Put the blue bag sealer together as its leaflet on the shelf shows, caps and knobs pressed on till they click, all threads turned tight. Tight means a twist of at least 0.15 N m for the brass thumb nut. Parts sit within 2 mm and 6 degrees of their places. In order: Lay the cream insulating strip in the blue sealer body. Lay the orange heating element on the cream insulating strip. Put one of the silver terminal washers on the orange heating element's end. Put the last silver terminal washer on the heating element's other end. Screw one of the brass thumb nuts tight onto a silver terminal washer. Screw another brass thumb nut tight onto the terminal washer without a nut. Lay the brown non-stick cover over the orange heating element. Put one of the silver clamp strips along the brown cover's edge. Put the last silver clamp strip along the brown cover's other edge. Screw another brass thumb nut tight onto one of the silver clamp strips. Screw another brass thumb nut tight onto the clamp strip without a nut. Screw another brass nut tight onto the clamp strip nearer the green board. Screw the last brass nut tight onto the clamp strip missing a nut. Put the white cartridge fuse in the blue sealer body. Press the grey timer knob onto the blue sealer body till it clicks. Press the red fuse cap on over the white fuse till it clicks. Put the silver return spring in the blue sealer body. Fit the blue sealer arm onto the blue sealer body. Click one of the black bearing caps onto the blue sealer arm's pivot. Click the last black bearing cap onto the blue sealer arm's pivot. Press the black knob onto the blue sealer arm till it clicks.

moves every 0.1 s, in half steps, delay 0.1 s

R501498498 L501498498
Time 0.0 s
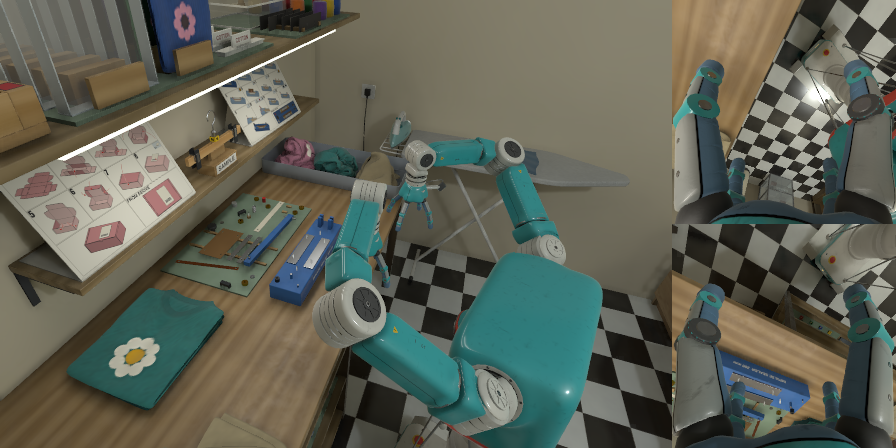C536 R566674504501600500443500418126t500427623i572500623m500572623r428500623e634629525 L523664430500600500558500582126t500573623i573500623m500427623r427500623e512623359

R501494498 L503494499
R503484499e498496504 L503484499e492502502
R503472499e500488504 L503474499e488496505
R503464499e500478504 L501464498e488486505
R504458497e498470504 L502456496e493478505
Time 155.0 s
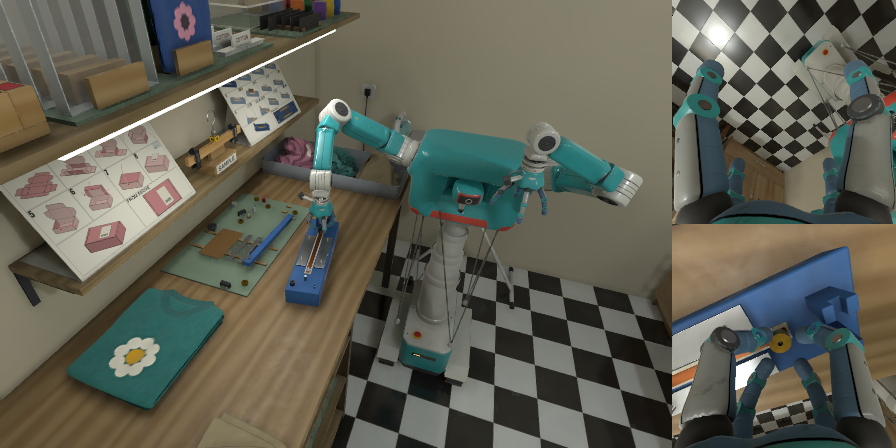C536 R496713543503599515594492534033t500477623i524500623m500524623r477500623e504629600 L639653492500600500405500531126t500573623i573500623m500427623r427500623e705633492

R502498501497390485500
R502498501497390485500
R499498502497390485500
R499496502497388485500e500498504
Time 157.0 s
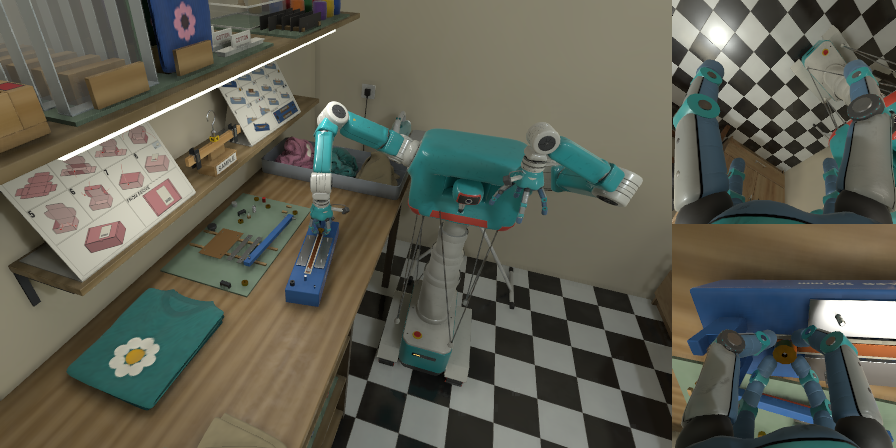C536 R496717543502599513418509443024t500482623i518500624m500519623r481500623e502632601 L639653492500600500405500531126t500573623i573500623m500427623r427500623e705632492

Rt500505500i494500500m500500499r500500499
R502498501501510503500t500502499i495500498m500495498r505500498
R501500503502534505500t500508495i486500491m500485492r515500492
R499500502502562508500t500513491i478500485m500476487r523500487
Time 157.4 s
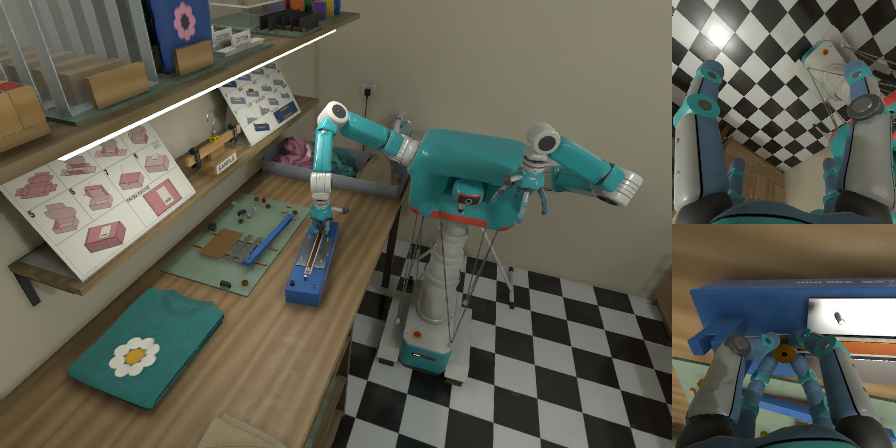C536 R496717543502599513416509446019t500485624i515500625m500518623r482500623e502632601 L639653492500600500405500531126t500573623i573500623m500427623r427500623e705632492

R499498502502588513500t500511494i482500489m500481490r519500490
R501498503501604514500t500511494i481500489m500480489r520500489
R501498503501608514500t500513493i479500487m500478488r522500488
R501498503503610515500t500514492i476500485m500476486r524500486
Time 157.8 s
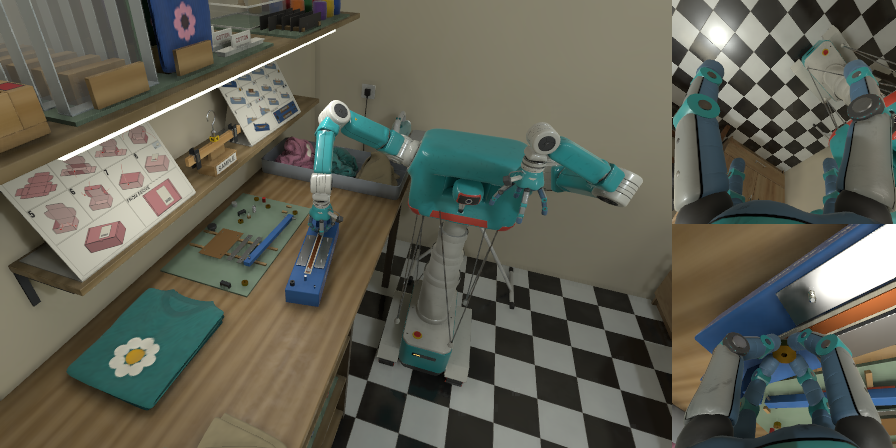C536 R496717543502599514400502494016t500486622i514500623m500516623r484500623e504630599 L639653492500600500405500531126t500573623i573500623m500427623r427500623e705632492

R503498504503610515500
R503496504503610515500
R503496504503610515500m500476485e508492490
R503498504503610515500
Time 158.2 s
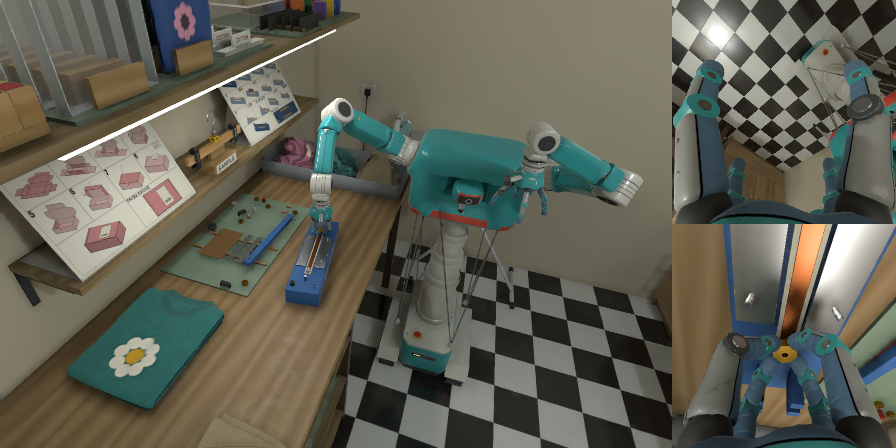C536 R496717543502599514436490576016t500487622i514500623m500516623r485500623e507626596 L639653492500600500405500531126t500573623i573500623m500427623r427500623e705632492

R504498505501610514500e502498496
R504496505503610515500e496504503
R504496505504610514500i476501485r522501487
R504498505504610514500i475501484e500502500
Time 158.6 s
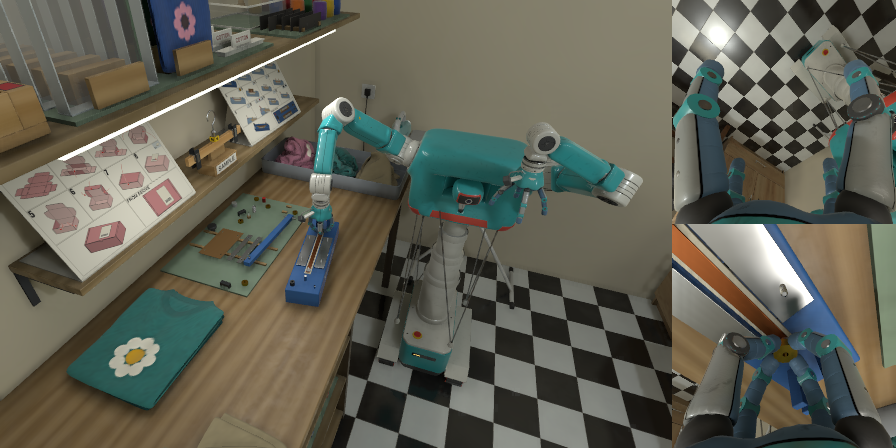C536 R496717543502599514504486599016t500487622i515500623m500516623r486500622e507626596 L639653492500600500405500531126t500573623i573500623m500427623r427500623e705632492

R504496505503610515500e497504501
R504496505501610514500i475501484m500476485r521501488e499500502
R505496503504610514500e502498496
R505496503504610514500i475501483r521501488e501500498
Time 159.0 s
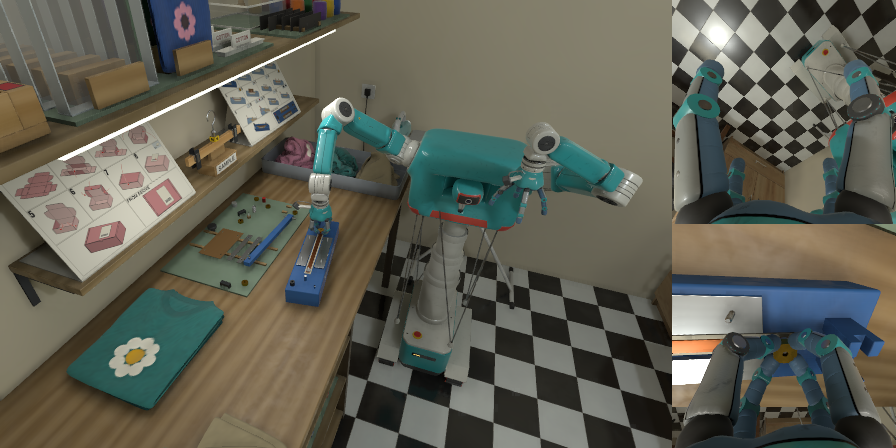C536 R496717543502599514584490554016t500487622i515500623m500516623r486500622e507626596 L639653492500600500405500531126t500573623i573500623m500427623r427500623e705632492

R505496503504610514500e500500500
R505496503503610515500e500498500
R506496501503610515500e500500500
R506496501502602513500t500509496i484501491m500485493r513501494
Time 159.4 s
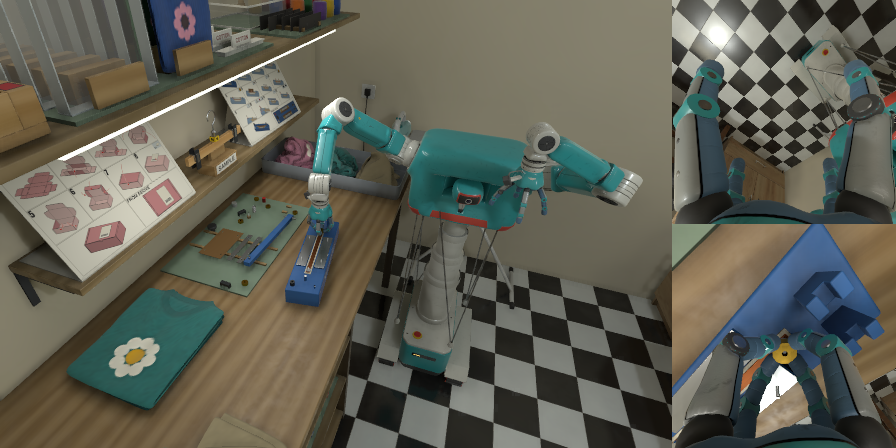C536 R496717543503599514597501474015t500486622i515500623m500515623r486500622e507626596 L639653492500600500405500531126t500573623i573500623m500427623r427500623e705632492

R506496501501584510500t500502499i497500499m500498499r502500499e501500498
R504492500502550505500t500499499i501500500m500501500r499500500e493508508
R504484502501496498500t500498499i503500500m500503500r498500500e491510513
R504478502499446493500t500498499i504500499m500504500r498500499
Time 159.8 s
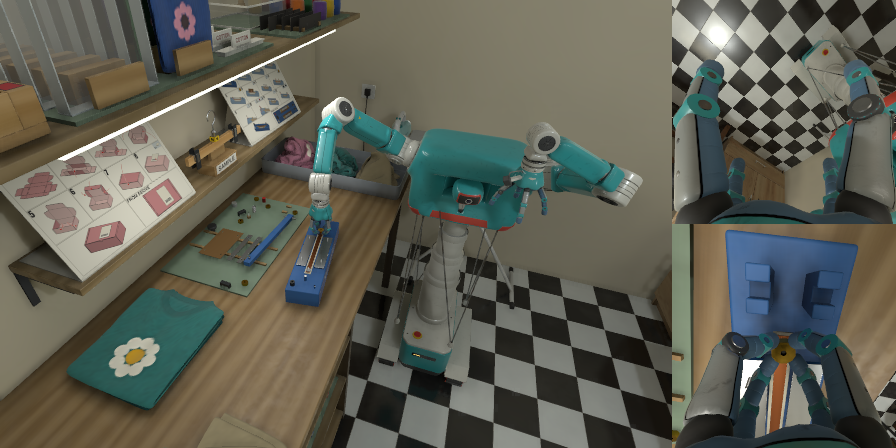C536 R496717543503599514564509424019t500484623i515500624m500516623r483500623e507626596 L639653492500600500405500530126t500573623i573500623m500427623r427500623e705633492

R503480499498412487500t500494500i508500500m500506500r495500500
R500488500497396485500i507500500m500506500
R499496502497390485500t500495501r495500501
R501498503497390485500
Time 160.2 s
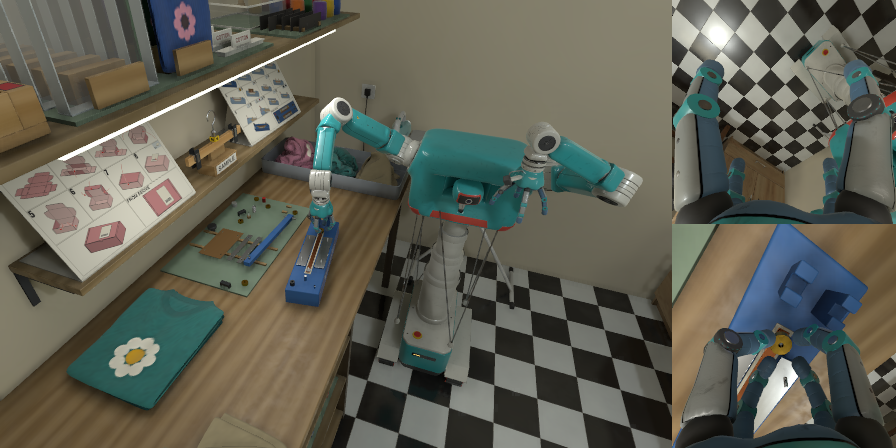C536 R496713543504599514596501472029t500479622i522500623m500521623r479500623e505628599 L639653492500600500405500531126t500573623i573500623m500427623r427500623e705632492

R501496503499390486500
R500496500497390485500
R500498500497390485500
R501498503496390486500
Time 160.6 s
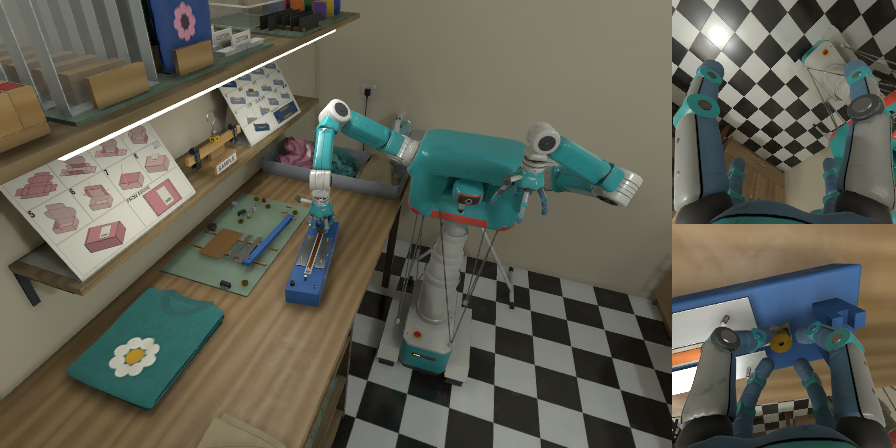C536 R496713543503599515585489552033t500477623i524500623m500523623r477500623e504630600 L639653492500600500405500531126t500573623i573500623m500427623r427500623e705633492

R501498503496390486500
R501498503497390485500
R502498501499388486500e501498498
R500496500497388485500
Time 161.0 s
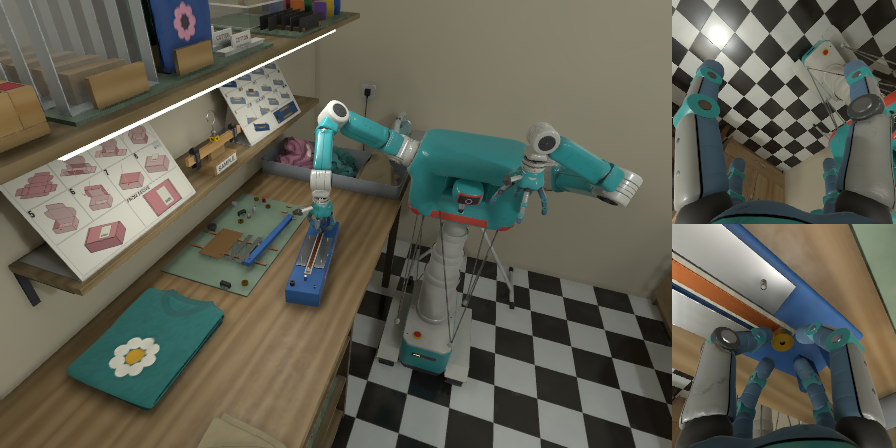C536 R496714543502599515516485597033t500477623i524500623m500524623r477500623e503631601 L639653492500600500405500531126t500573623i573500623m500427623r427500623e705633492

R500496500497390485500
R501498503497390485500e500500500
R501498503497390485500
R502496501497390485500
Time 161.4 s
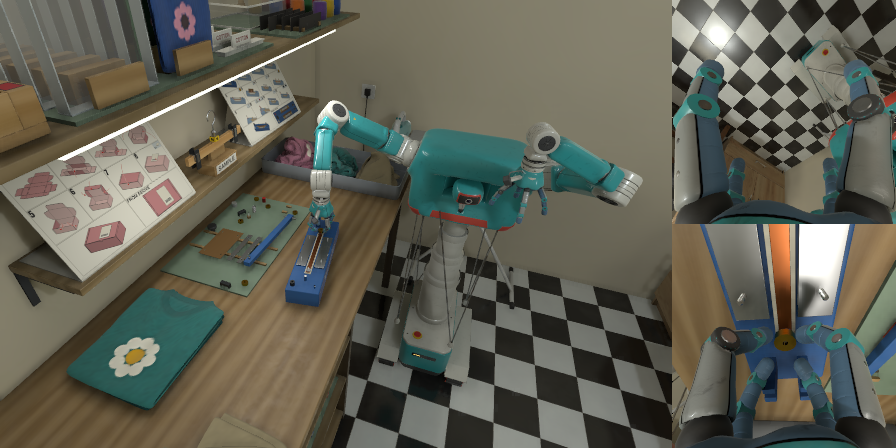C536 R496714543502599515445489583033t500477623i524500623m500524623r477500623e503631601 L639653492500600500405500531126t500573623i573500623m500427623r427500623e705633492

R501498503499390486500e500500500
R499500502499390486500
R500502500497388485500e502496496
R499508502496396486500
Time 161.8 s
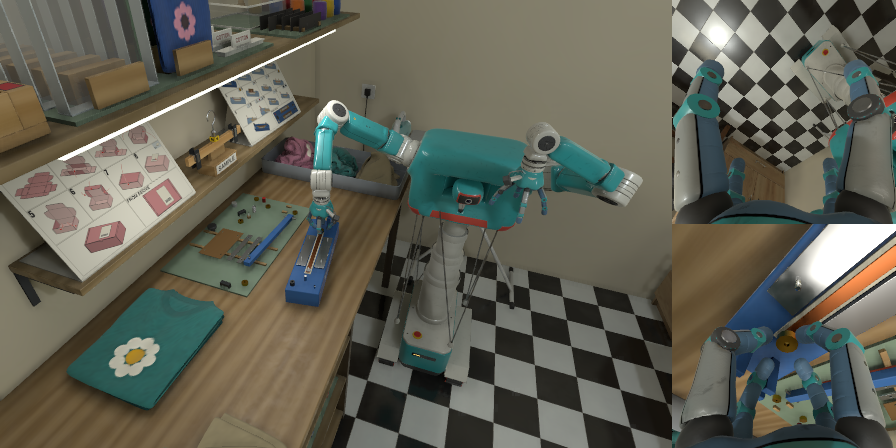C536 R496714543502599514401500515033t500477623i524500623m500524623r477500623e503631602 L639653493500600500405500531126t500573623i573500623m500427623r427500623e705632492

R502514501497416489500
R502514501499442493500t500505500i494500500m500496500r505500500
hold
R499500502500498500500t500505500i494500500r505500500
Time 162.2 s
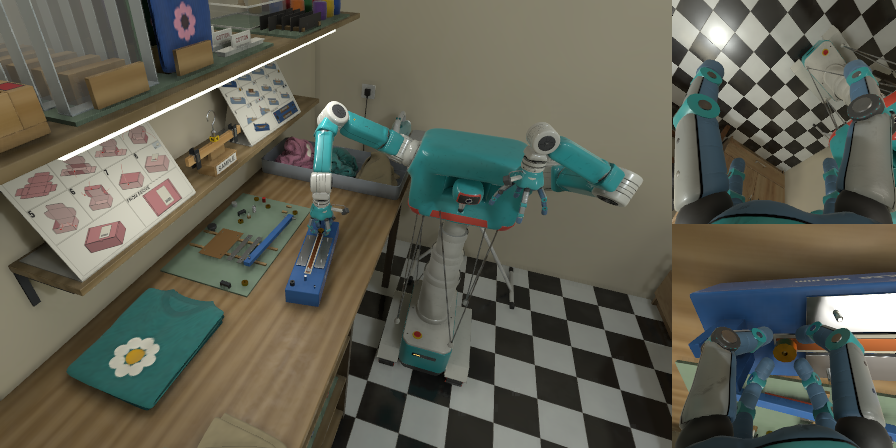C536 R496717543502599513417509445032t500478623i523500623m500523623r477500623e502632601 L639653492500600500405500531126t500573623i573500623m500427623r427500623e705632492

Rt500505500i494500499m500496500r505500500
R501498503t500505500i494500499m500496500r505500500
Rt500505500i495500500m500496500r505500500
Rt500501500i500500499m500498500r500500499
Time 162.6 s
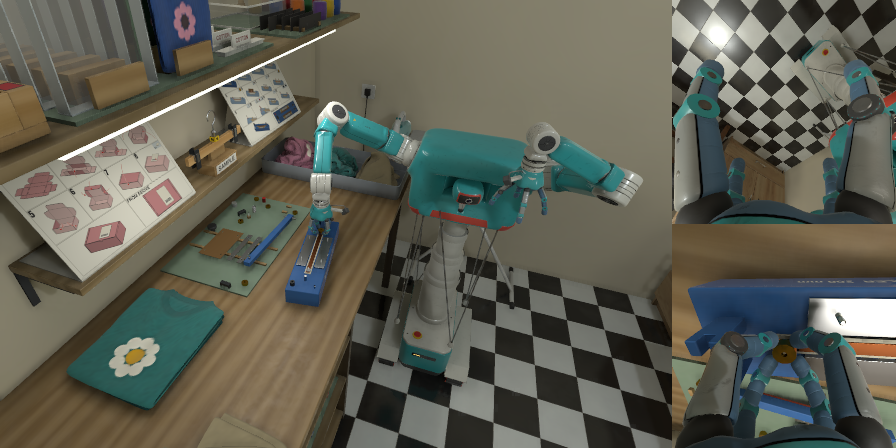C536 R496717543502599513418509444021t500484623i516500623m500519623r483500624e502632601 L639653492500600500405500531126t500573623i573500623m500427623r427500623e705632492

R502496501500510500500t500506497i491500496m500492496r510500495
R500496500501534503500t500512493i482500490m500483491r519500489
R500496500501562507500t500517490i476500485m500476486r526500485
R502496501500586512500t500514491i479500487m500479488r523500487
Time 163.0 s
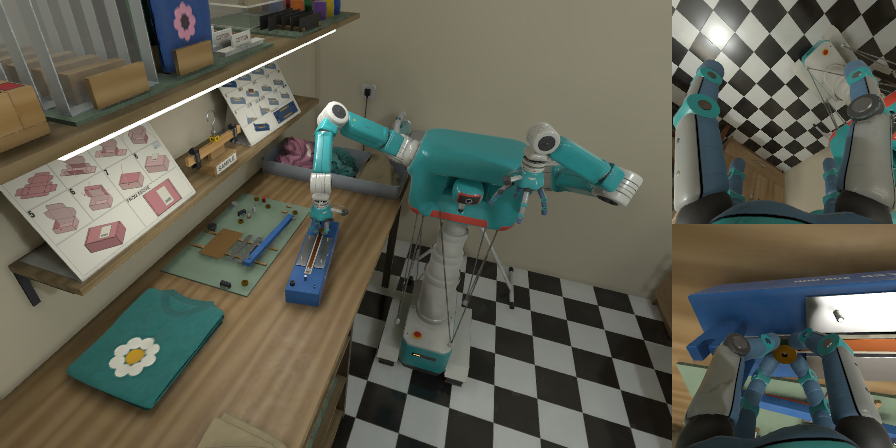C536 R496717543503599514412509454018t500486623i515500623m500517623r484500623e503631600 L639653492500600500405500531126t500573623i573500623m500427623r427500623e705632492

R502496501501602514500t500510494i484500491m500485492r517500491
R502494501503608515500
R501494503503610515500t500510495
R501496503503610515500i483500491m500483491r518500490
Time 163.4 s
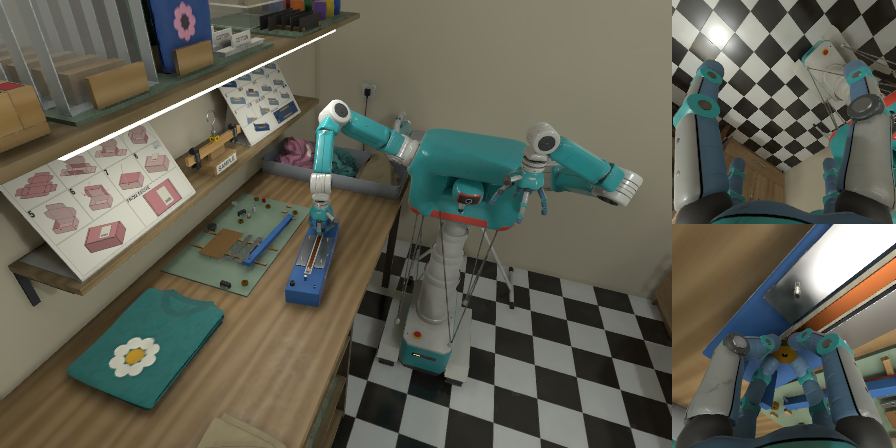C536 R496717543502599513403499524016t500487622i514500622m500517622r484500623e504629599 L639653492500600500405500531126t500573623i573500623m500427623r427500623e705632492

R501496503503610515500
R501494503503610515500t500512494i480500489m500481489r520500489e510490490
R503496504503610515500t500513493i478500487m500478487r522500487e505496496
R503496504503610515500t500514492i477500486m500477486r523500486e502498496
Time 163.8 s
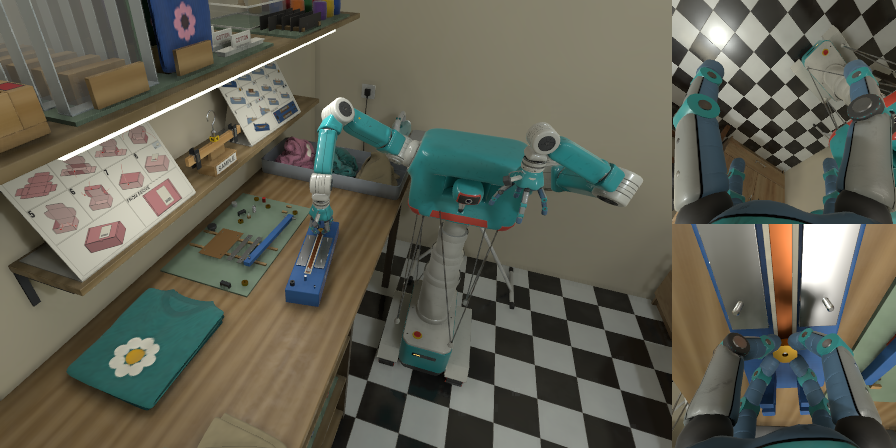C536 R496717543502599514453488588016t500487622i515500623m500517623r485500623e507626596 L639653492500600500405500530126t500573623i573500623m500427623r427500623e705632492

R503496504503610515500e501500498
R503496504503610515500i477500485e502500496
R504496505503610515500e498502499
R504496505503610515500e501498498
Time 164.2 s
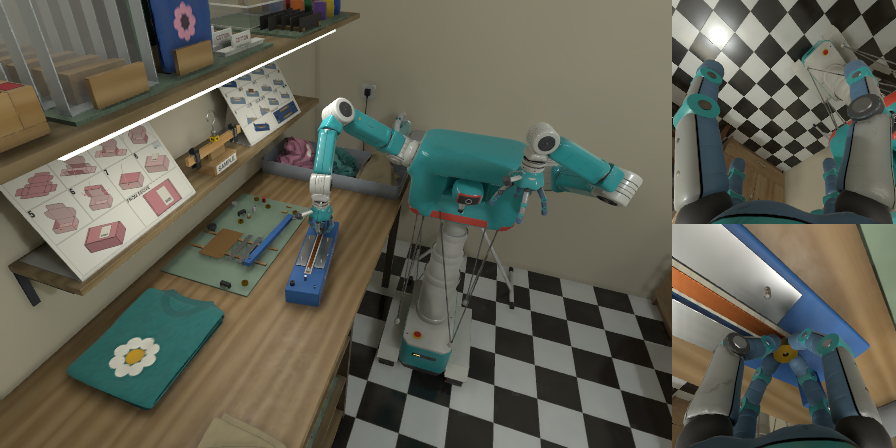C536 R496717543502599514535486593016t500487622i515500623m500516622r486500622e507626595 L639653492500600500405500531126t500573623i573500623m500427623r427500623e705633492

R504496505504610514500i476500485r521500488e499502497
R505496503504610514500
R505496503504610514500e501500498
R505496503504610514500e496504503
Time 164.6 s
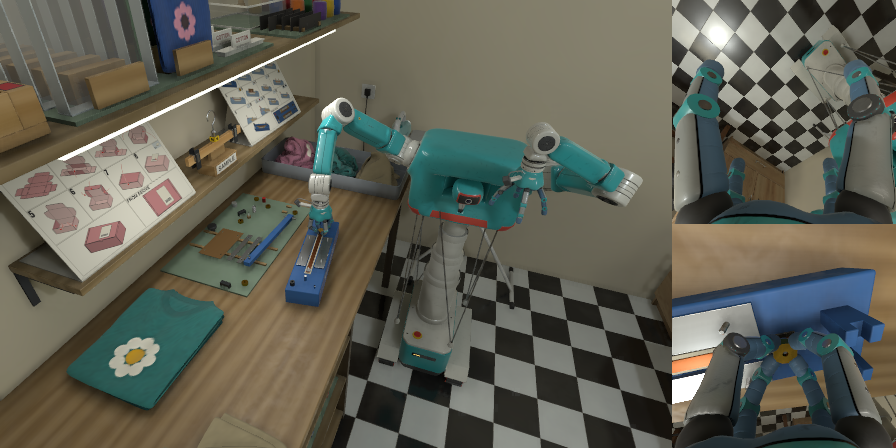C536 R496717543503599515593492536016t500487622i515500623m500516622r486500622e508625595 L639653492500600500405500531126t500573623i573500623m500427623r427500623e705632492

R505496503503610515500e499502502
R506496501503610515500m501479487e499500502
R506496501502602513500t500509495i485500491m501487493r513500493
R504496500501584510500t500502499i497500499m500498499r503500499e505494496
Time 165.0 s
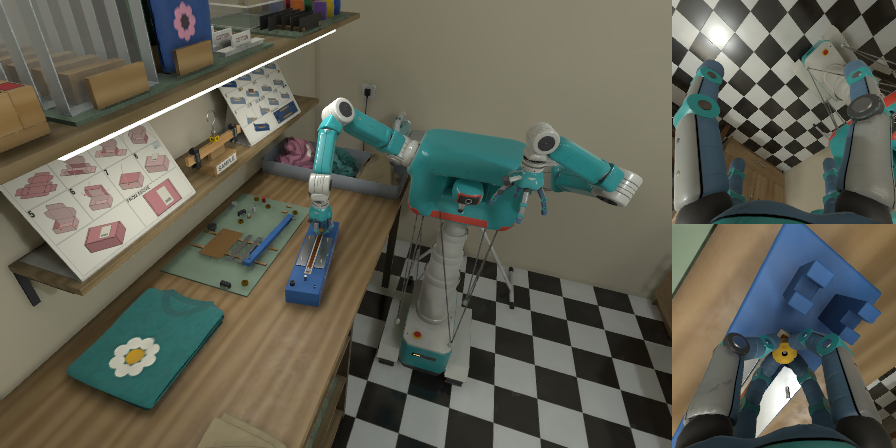C536 R496717543503599515589504455016t500486623i515500623m500515622r486500622e507626596 L639653492500600500405500531126t500573623i573500623m500427623r427500623e705632492

R504492500502550505500t500499500i501500500m500501501r499500500e496506507
R504482500501496498500t500498500i503500500m500503501r498500500e489512517
R504476502499446493500t500498499i504500499m500504500r498500499
R502480501498412487500t500495499i507500500m500507500r495500499
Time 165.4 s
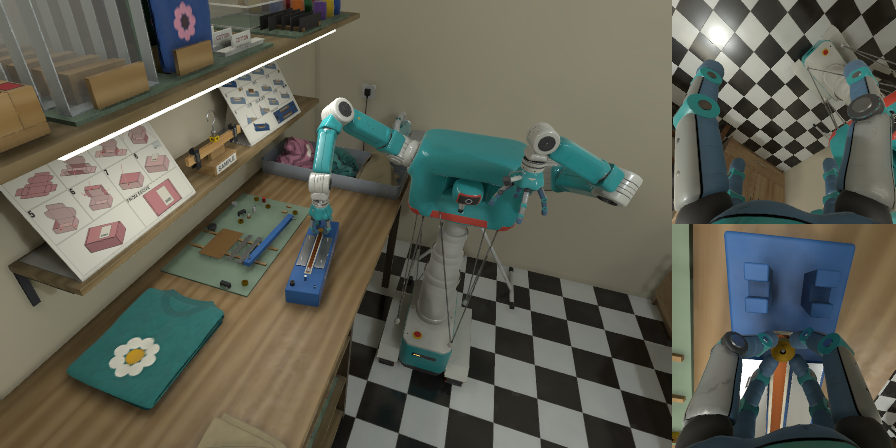C536 R496716543504599514569508428020t500483623i516500623m500516623r483500623e506626597 L639653492500600500405500530126t500573623i573500623m500427623r427500623e705633492

R500490500499396486500t500494500m500505500r494500500
R499496502499390486500r495500501
R501496503497390485500m500502500
R501496503497390485500t500499500i501500500
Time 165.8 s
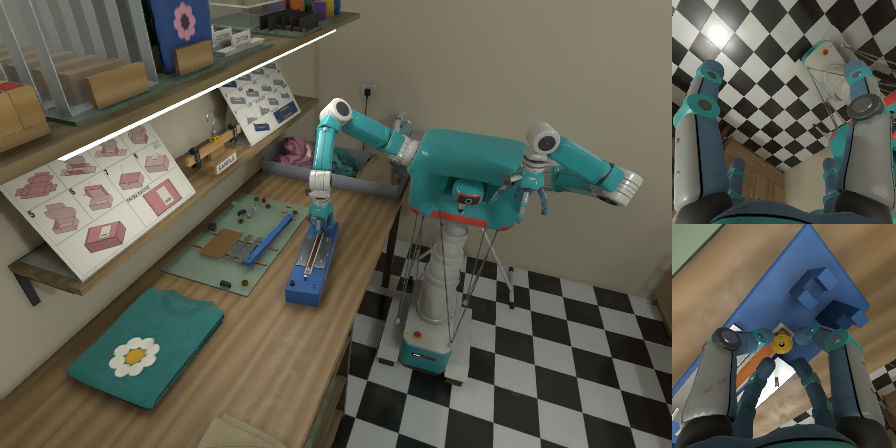C536 R496714543503599515598500482030t500478623i522500623m500522622r479500622e505628599 L639653492500600500405500531126t500573623i573500623m500427623r427500623e705632492

R499498502497390485500i501500500m500501501
R499498502497390485500
R501498503497390485500
R502496501497388485500
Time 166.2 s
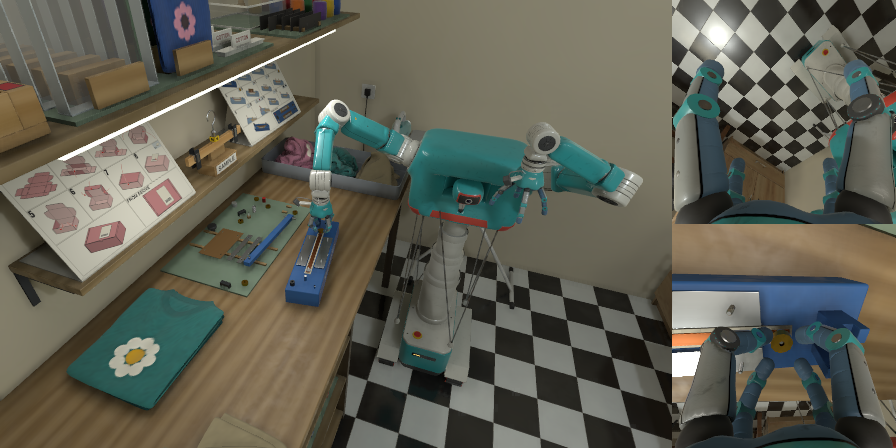C536 R496713543503599515571488569033t500477623i524500623m500524623r477500623e503630600 L639653492500600500405500531126t500573623i573500623m500427623r427500623e705632492

R502498501499390486500
R500498500496390486500
R499498502497390485500
R501496503497390485500e502496501
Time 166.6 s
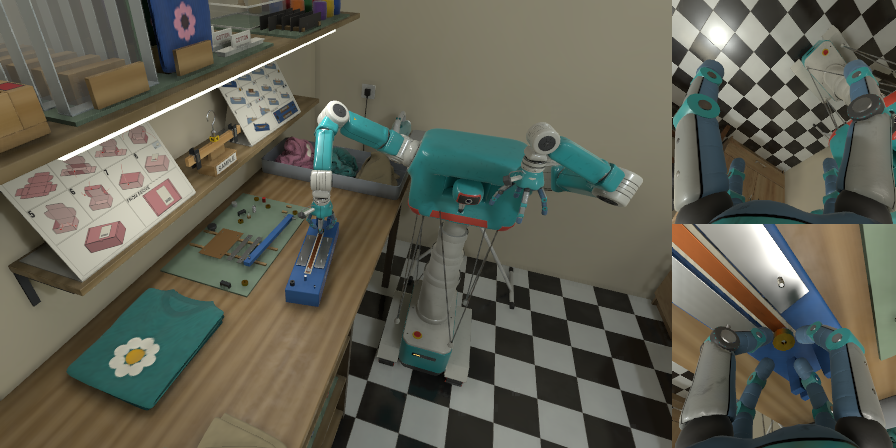C536 R496714543502599515495485599033t500477623i524500623m500524623r477500623e503631601 L639653492500600500405500531126t500573623i573500623m500427623r427500623e705632492

R501496503497388485500
R502496501497388485500
R501500503499390486500e503496499
R500498500497390485500
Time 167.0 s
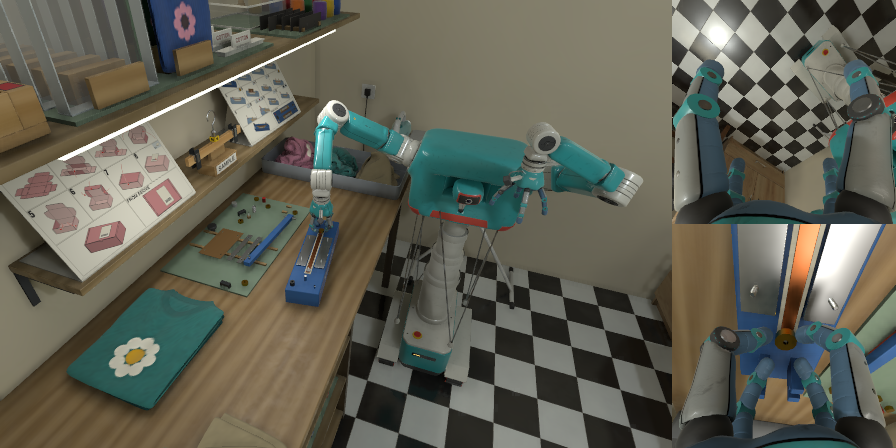C536 R496713543502599514422493562033t500477623i524500623m500524623r477500623e502631602 L639653492500600500405500531126t500573623i573500623m500427623r427500623e705632492

R500498500497390485500
R501504503497390485500e500500500
R501508503498396487500
R502512501499414490500
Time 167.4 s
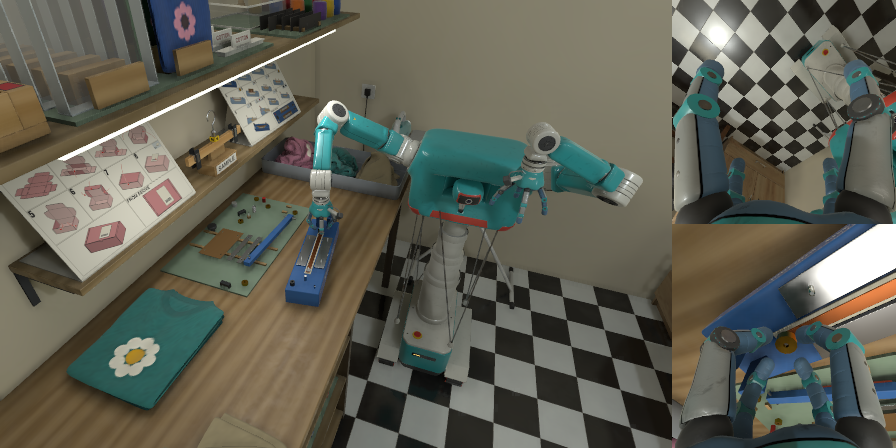C536 R496714543503599513401505484033t500477623i524500623m500524623r477500623e503631602 L639653492500600500405500531126t500573623i573500623m500427623r427500623e705633492

R500514500499442493500t500504501i495500500m500494500r504500501
R499508502
Rt500505500i495500500m500494500r505500500
R501496503500502500500t500506500i494500500m500494500r506500500
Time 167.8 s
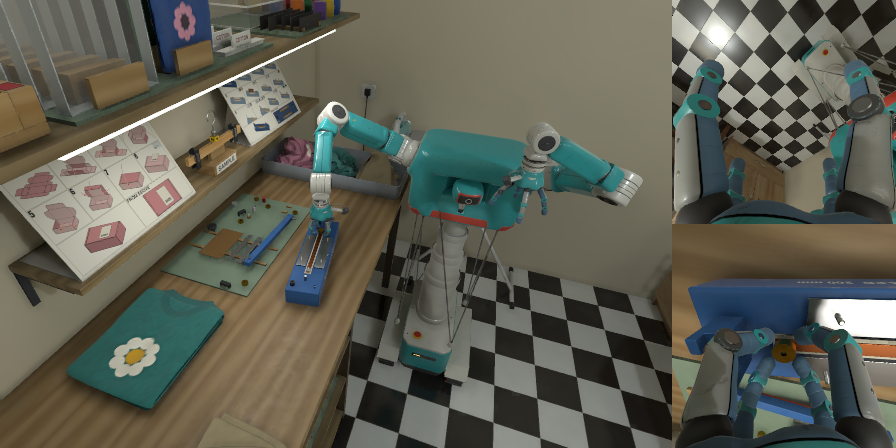C536 R496717543502599513419510443029t500479623i522500623m500521624r478500623e502632601 L639653492500600500405500531126t500573623i573500623m500427623r427500623e705632492

Rt500506500i495500500m500496500r506500500
Rt500505500i494500500m500499499r506500500
Rt500501499i494500499r501500499
R502498501499510502500t500507497i491500496m500488495r510500495
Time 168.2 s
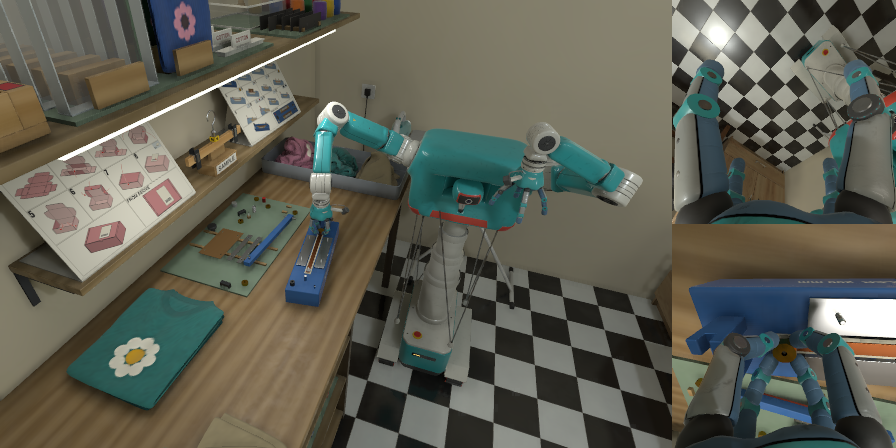C536 R496717543502599513418510443020t500485624i516500624m500518625r483500625e502632601 L639653492500600500405500531126t500573623i573500623m500427623r427500623e705632492

R500500500500536504500t500513493i483500490m500478489r520500489
R500498500501562507500t500514493i481500489m500477488r522500488
R502498501500586512500t500512493i484500490m500480490r520500489
R502498501501604514500r519500490
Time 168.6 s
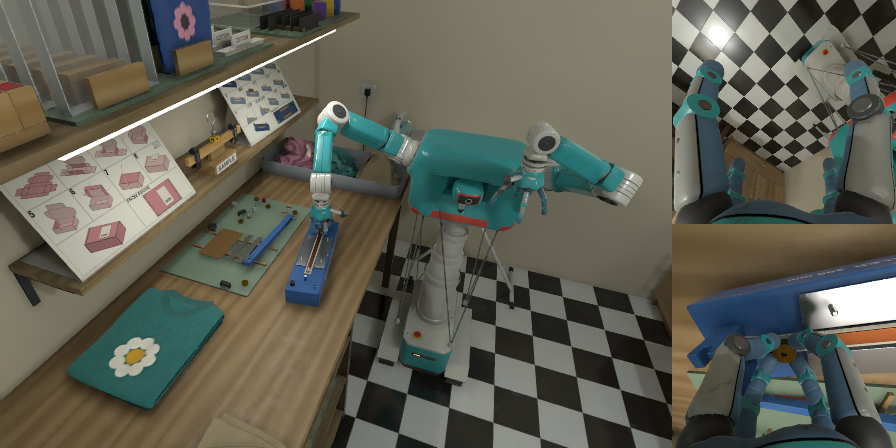C536 R496717543502599513409508459017t500486623i514500623m500516623r484500624e503631600 L639653492500600500405500531126t500573623i573500623m500427623r427500623e705633492

R502498501503610515500i484500491
R502498501503610515500t500511494
R501498503501610514500
R501498503501610514500m500479489
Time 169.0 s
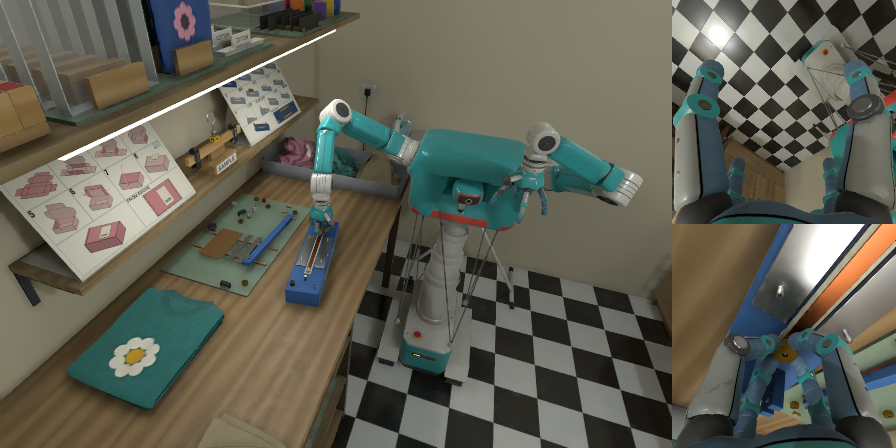C536 R496717543501599514410495544016t500487622i514500623m500517624r484500623e505628598 L639653492500600500405500531126t500573623i573500623m500427623r427500623e705632492

R503496504503610515500t500512494i481500490m500477487r521500488e509490489
R503498504503610515500t500514493i479500487m500475485r523500486e504496493
R503498504503610515500t500515492i476501485m500472483r524501485e503498495
R503498504503610515500i476501485r524501485e500502496
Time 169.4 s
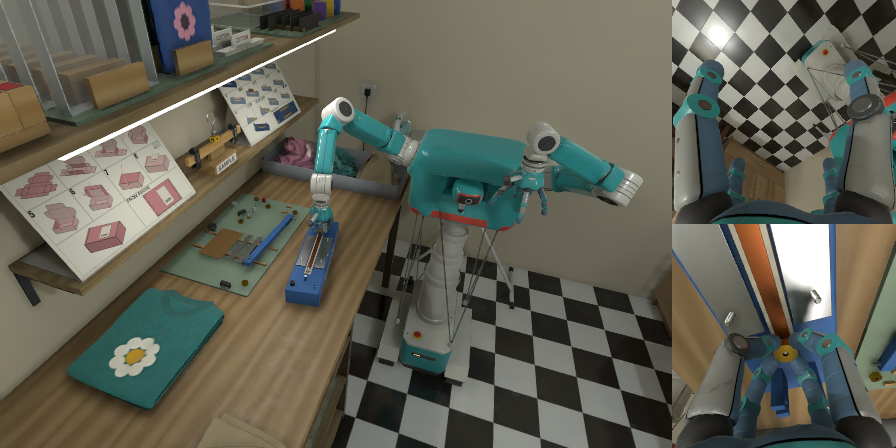C536 R496717543501599514473487595016t500487622i515500623m500517624r485500623e507626596 L639653492500600500405500531126t500573623i573500623m500427623r427500623e705632492

R503498504504610514500i476501485m500473483r523501486e502500496
R503496504504610514500i476501484r523501486e499502497
R504498505503612515500e501500498
R504498505503612515500e500502500
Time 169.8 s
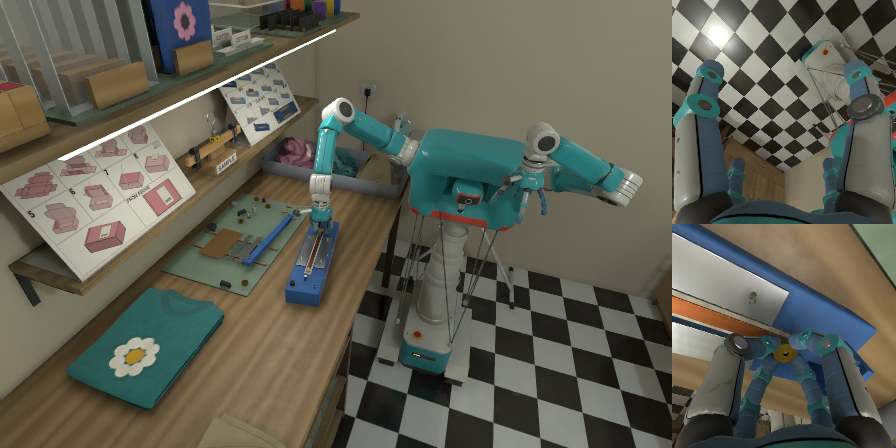C536 R496717543502599515544486589016t500487623i515500623m500516624r486500623e507626595 L639653492500600500405500531126t500573623i573500623m500427623r427500623e705632492

R504496505504612514500
R505498507505600512500i474501484r519501489e498502499
R504498505503570511500t500516491i472501483m500475484r518501489e496504503
R503498504502548505500t500517490i473501483m501477485r519501489
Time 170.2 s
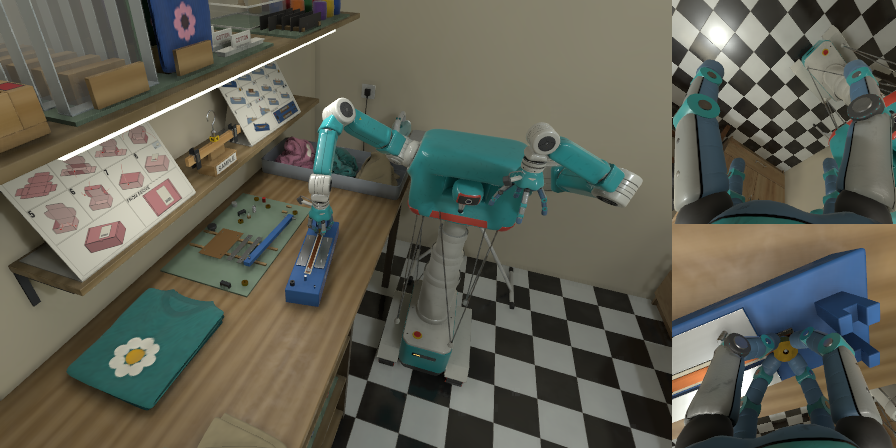C536 R496717543503599515598494519015t500485623i516500623m500514623r488500622e507626595 L639653492500600500405500531126t500573623i573500623m500427623r427500623e705632492

R502498501500500500500i474501484m501478486r519501489
hold
hold
Rm501478486
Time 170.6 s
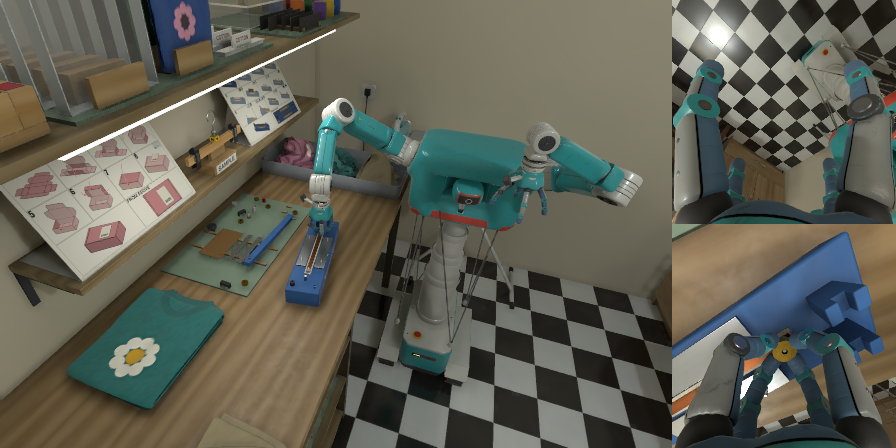C536 R496717543502599515600496509015t500485623i516500623m500514623r487500622e507626595 L639653492500600500405500531126t500573623i573500623m500427623r427500623e705633492

Rm502478486
Rm502478486
R502496501500504500500m502478486
R502496501500508500500m502478486
R502498501499510502500t501518489m502478486
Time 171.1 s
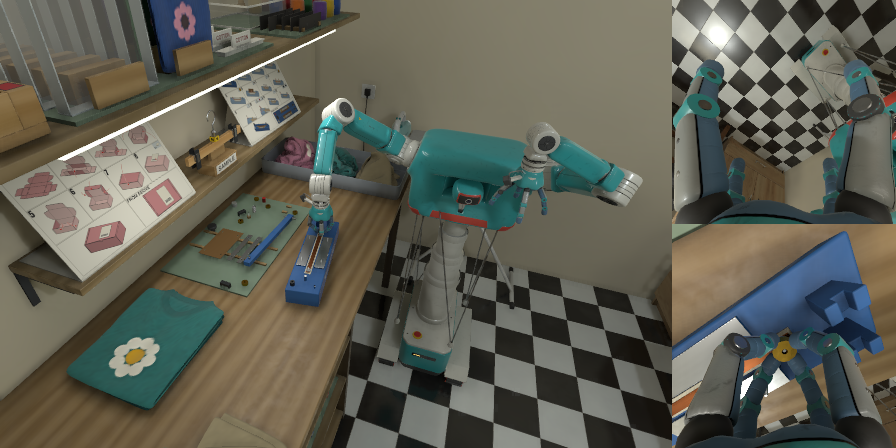C536 R496717543502599515600496507015t500485623i516500623m500514623r487500622e507626595 L639653492500600500405500531126t500573623i573500623m500427623r427500623e705633492

R502498501501508503500m502478486
Ri474499484m503478487r519499490
Ri474499484m503478487r519499490
Ri474499484m503478487r519499490
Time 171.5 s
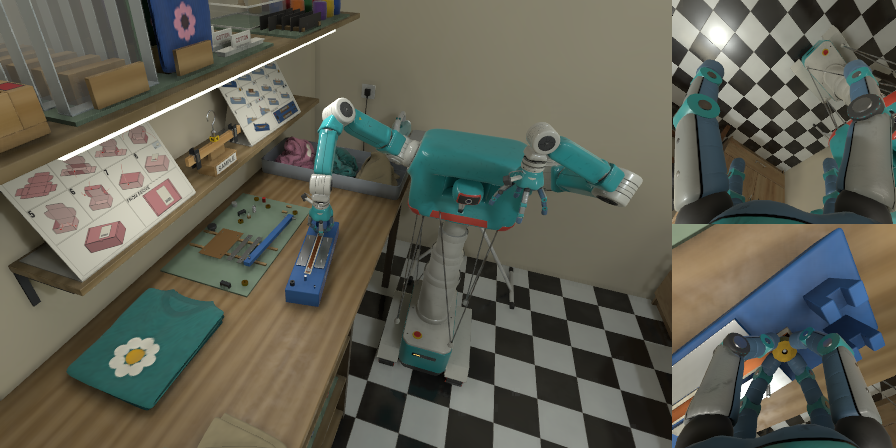C536 R496717543502599515600498503015t500485623i516500623m500514623r487500622e508626595 L639653492500600500405500531126t500573623i573500623m500427623r427500623e705633492

Rt501518489i474499483m503478486r519499489
R502498501500502500500t501517490i475499484m502479487r518499490
Rt500509496i487499494m502489495r509499496
Rt500499500i500500501m500500501r500500501
Rt500498500i501500500m500502500r498500500
Rt500498500i502500500m500503500r497500500
Rt500497499i503500499m500504499r496500499
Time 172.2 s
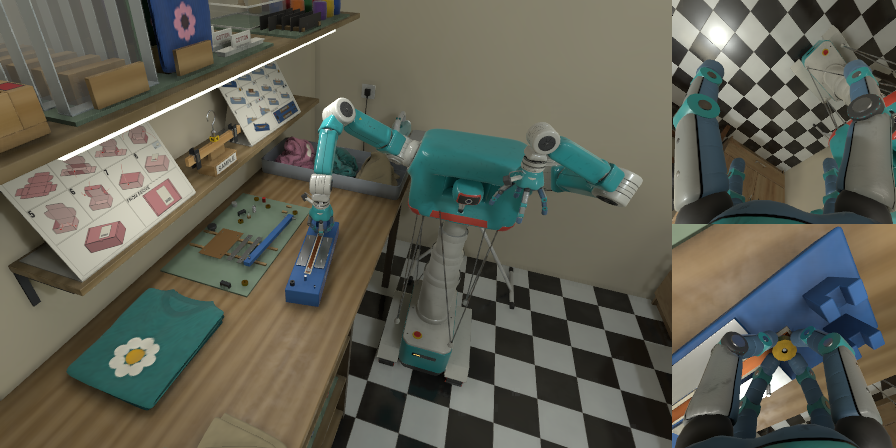C536 R496717543502599515600498502020t500482624i518500624m500516624r485500623e508626595 L639653492500600500405500531126t500573623i573500623m500427623r427500623e705633492

Rt500494499i506500499m500507499r493500500
Ri505500499
Rt500497500i502500500m500504500
hold
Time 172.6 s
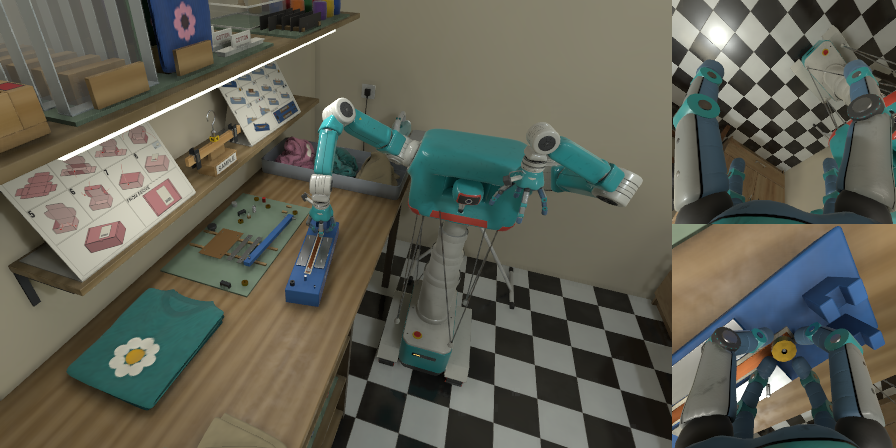C536 R496717543502599515600498502031t500477623i523500623m500522623r479500623e508626595 L639653492500600500405500531126t500573623i573500623m500427623r427500623e705633492

hold
hold
R499490502t500499500i502500500m500502500r498500500
R499482502
R501474503
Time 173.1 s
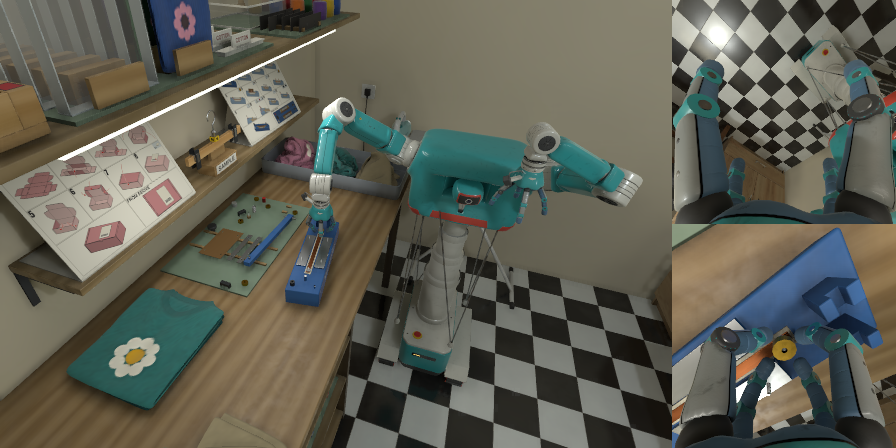C536 R496716543502599515600498502033t500476623i523500623m500523623r477500623e508625595 L639653492500600500405500531126t500573623i573500623m500427623r427500623e705633492

R502466501
R498450504499494497500
R491440509499482497500t500501500i498500499m500499500r501500500
R478456522497456494500i499500500r500500501
